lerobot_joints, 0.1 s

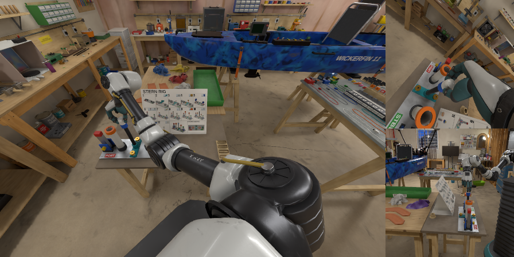R joints 55 -6 71 22 -98 -36, 634 -95 1107, -1 1 -100, 65 76 0, 19, tips 16 29 124, 25 63 125, 7 64 124, -10 43 56, -22 42 51. Torso joints 444. Base. Head -41 47. Camera 54 -55 1546, 51 -45 -73, -66 -75 0
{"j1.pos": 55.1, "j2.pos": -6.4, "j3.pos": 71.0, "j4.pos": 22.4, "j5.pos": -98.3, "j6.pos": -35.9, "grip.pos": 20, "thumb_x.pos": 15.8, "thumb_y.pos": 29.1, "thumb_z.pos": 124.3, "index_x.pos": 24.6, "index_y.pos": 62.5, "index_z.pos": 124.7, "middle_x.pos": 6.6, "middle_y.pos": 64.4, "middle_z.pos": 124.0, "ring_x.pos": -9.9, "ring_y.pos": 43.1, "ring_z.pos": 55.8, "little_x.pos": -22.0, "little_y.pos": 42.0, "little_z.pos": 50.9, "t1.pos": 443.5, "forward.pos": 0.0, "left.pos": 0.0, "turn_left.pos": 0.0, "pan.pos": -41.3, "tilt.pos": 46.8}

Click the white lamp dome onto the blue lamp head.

{"j1.pos": 55.0, "j2.pos": -6.4, "j3.pos": 71.2, "j4.pos": 22.4, "j5.pos": -98.6, "j6.pos": -35.9, "grip.pos": 4, "thumb_x.pos": 17.7, "thumb_y.pos": 49.1, "thumb_z.pos": 118.3, "index_x.pos": 22.6, "index_y.pos": 53.5, "index_z.pos": 121.7, "middle_x.pos": 5.6, "middle_y.pos": 56.5, "middle_z.pos": 121.0, "ring_x.pos": -10.0, "ring_y.pos": 43.3, "ring_z.pos": 55.4, "little_x.pos": -21.6, "little_y.pos": 42.0, "little_z.pos": 51.0, "t1.pos": 443.6, "forward.pos": 0.0, "left.pos": 0.1, "turn_left.pos": 0.0, "pan.pos": -41.1, "tilt.pos": 46.8}
